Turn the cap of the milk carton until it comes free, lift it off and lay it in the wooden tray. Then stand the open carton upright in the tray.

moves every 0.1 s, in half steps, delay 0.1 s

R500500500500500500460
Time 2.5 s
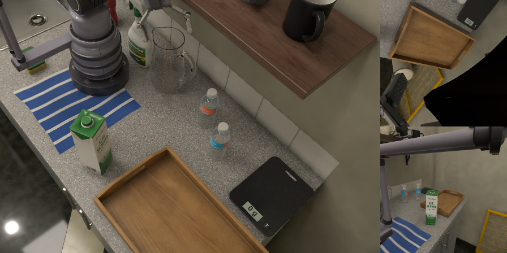C556 R499655409530590468595470504092

R495502497505514496460
R486504493512534489460
R477506487521560480462
R469510482527580475500
R465514481531592472500
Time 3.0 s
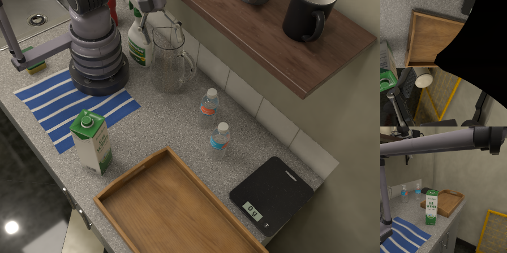C556 R496656407530590468587461471068

R463516480531596475500
R463518480530598477500
R465518481529600479500
R465518481527600477500
R466520479525602478500
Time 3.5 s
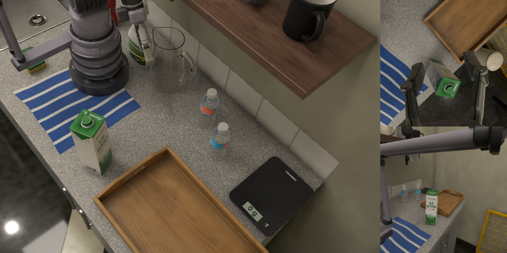C556 R486660401523593470519466408050

R466522479522602478500
R465522481518602476500
R465522481517602475500
R466522482515602474500
R466522482513602473500
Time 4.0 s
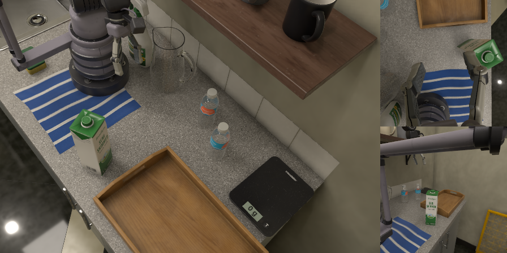C556 R477666396515594470430488429050

R466522482513600470500
R466524482513602470500
R468526483515602471500
R469526482517602475500
R469526482520602477500
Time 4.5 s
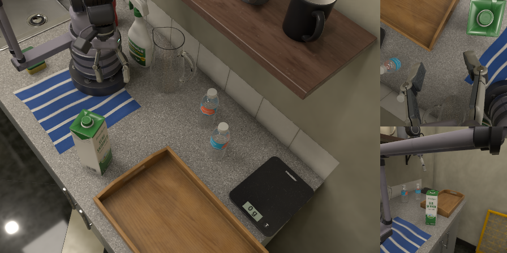C556 R468673391511594469402516515050

R468526483523604480500
R470526484524604482500
R471528485524602485500
R472528484522602488500
R471530485523604491500
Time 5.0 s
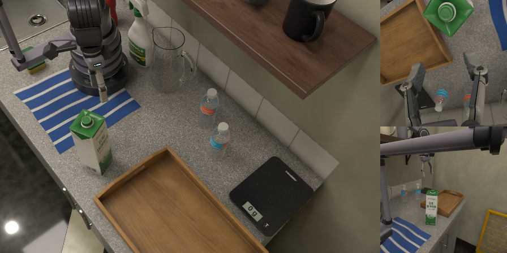C556 R459680387504599483459517590050

R473532487522604493500
R476532486518604495500
R477534487516604498500
R482532490510592499500
R487526494504574501500
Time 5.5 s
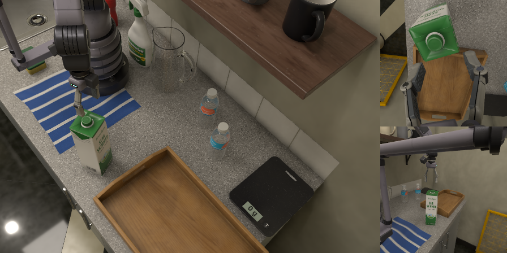C556 R453689383501600499551501586050

R492516497502548501500
hold
R500502500
hold
R500500500500500500500
R498506496
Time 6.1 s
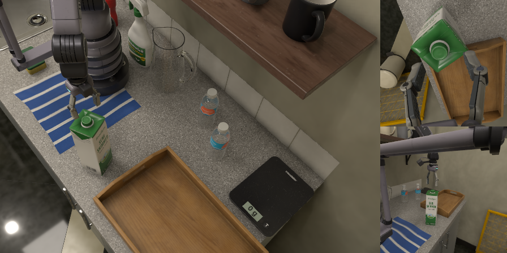C556 R451692382500600500573500568050

R496518492
R496530492
R497538493
R498534496
R498528499
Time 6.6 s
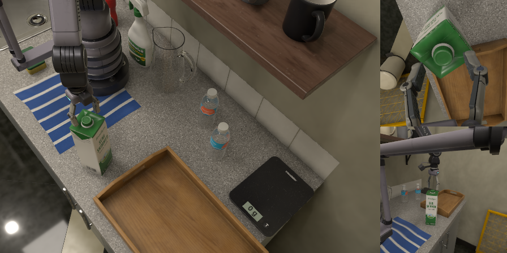C556 R450699381500600500573500568050

R500518500
hold
hold
R500500500500500500460
R500500500500500500460
R500500500500500500460
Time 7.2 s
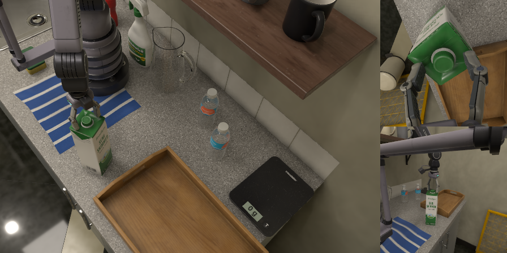C556 R450702381500600500573500568050

R500500500500500500460
R500500500500500500461
hold
hold
hold
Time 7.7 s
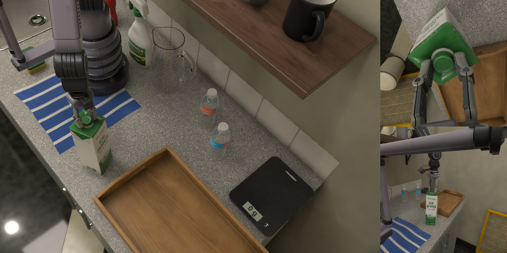C556 R450702381500600500573500568026

hold
R499504502
R501508503
R499514504500498500500
R499518504500496500500
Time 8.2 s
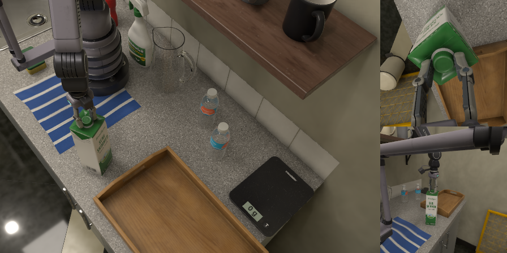C556 R450702381500600500573500568026

R499520504502490501500
R499520504502482501500
R499520504502474501500
R499520504502468501500
R499520504502462501500
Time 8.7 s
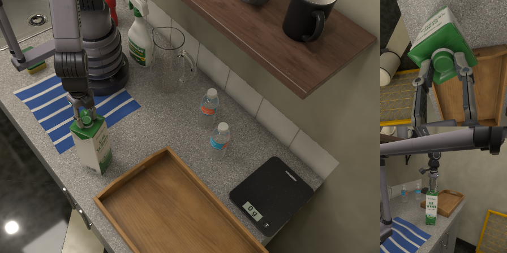C556 R450702381500600499566500575026

R499520504503458499500
R499520504503450499500
R499520504502442501500
R499518504502430501500
R499516504502416501500
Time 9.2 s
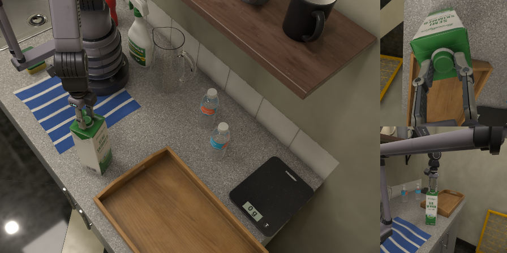C556 R450702381500600499531501595026

R499514504502404501500
R499510502502396501500
R499508502502394501500
R499508502500392500500
R499506502500392500500
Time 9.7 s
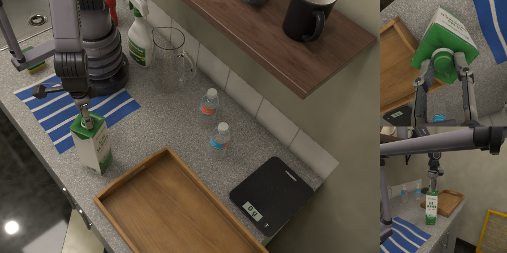C556 R450701381500600500448500585026

R499506502502392501500
R499506502500392500500
R499506502500392500500
R499506502500392500500
R502508501500392500500
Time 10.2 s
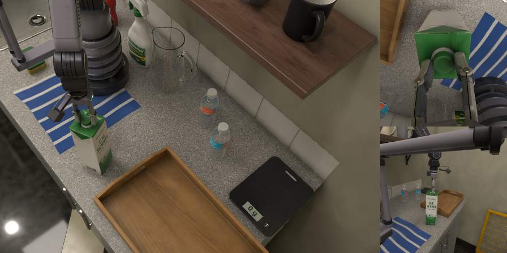C556 R450701381500600500400500505026

R499508502500394500500
R499508502500392500500
R499508502500392500500
R501508503500394500500
R499508502500392500500
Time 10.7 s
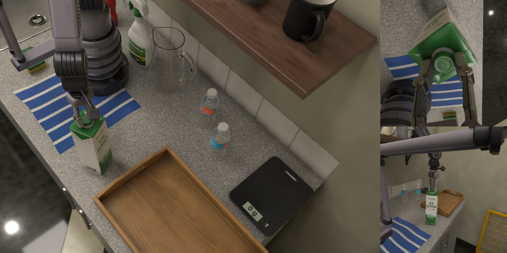C556 R450701381500600500440500420026

R499506502500392500500
R499506502500392500500
R500504500500392500500
R500504500500392500500
R500502500500394500500
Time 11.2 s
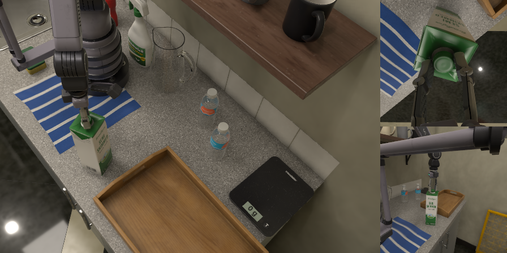C556 R450701381500600500532500405026

R500502500500392500500
R500502500501392498500
R500500500501406498500
R500496500500430500500
R500490500498458499500
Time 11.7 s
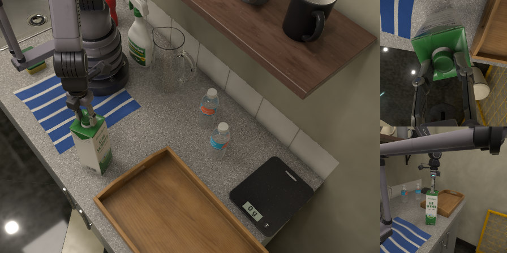C556 R450701381500600500595500469026

R500480500
R500476500
R500478500
R500484500
hold
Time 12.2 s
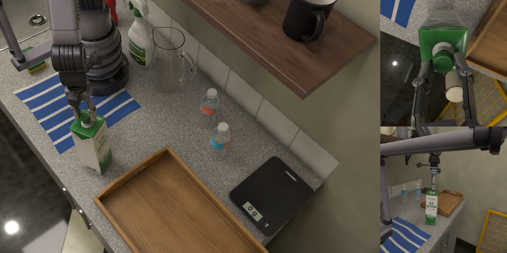C556 R450696381500600500599500487026

hold
R502500497
R516500484497502501500
R532498466491506499500
R551500445476518493500
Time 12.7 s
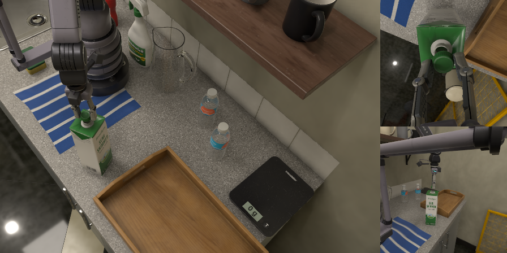C556 R452695379500600499599500487026

R563502432465530488500
R564510430465542484500
R563518432473550479500
R558530435486554478500
R554540442497558479500
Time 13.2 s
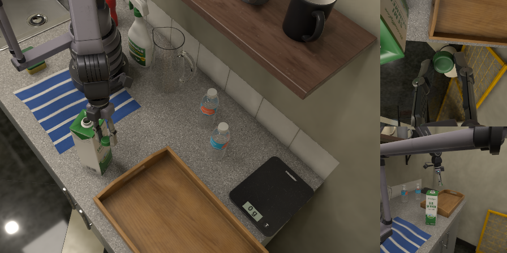C556 R467697363507596473590483460026

R547550452505560479500
R537558460506560480500
R530566467511558483500
R525570474516558487500
R521576480523558491500
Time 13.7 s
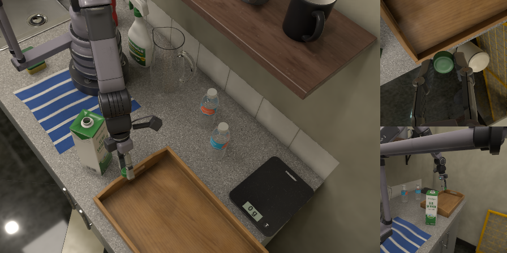C556 R478711350508596472552472420026

R516582484528558495500
R512592489529554500500
R510602492529552503500
R506608494522540503500
R503604495515526503500
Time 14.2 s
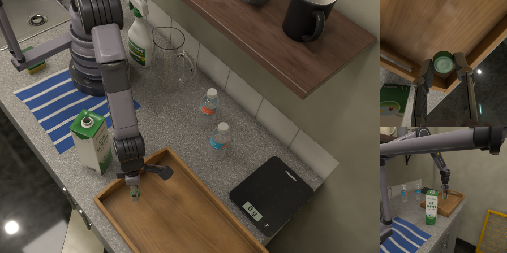C556 R483735346502600494504494400026

R502586497506514502500
R501562498
R500538500
R500522500
R500510500
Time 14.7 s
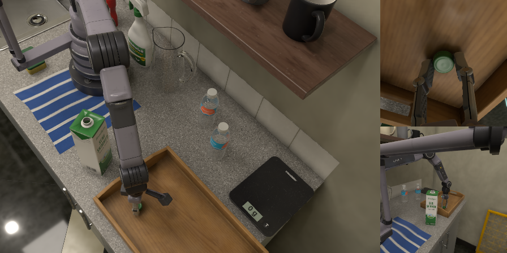C556 R483755346500600500491500400026

hold
hold
R500500500500500500540
R500500500500500500540
R500498500500500500540
R500494500500500500540
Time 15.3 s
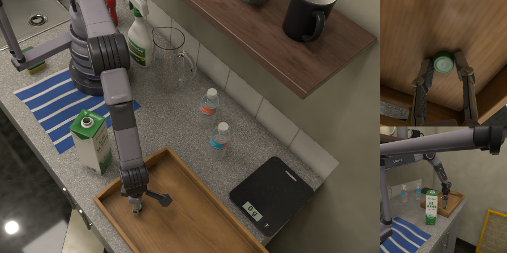C556 R483756346500600500491500400030

R500476500500502500540
R497454501499506502540
R495424504493522503538
R493404507488542504500
R491400510481554504500
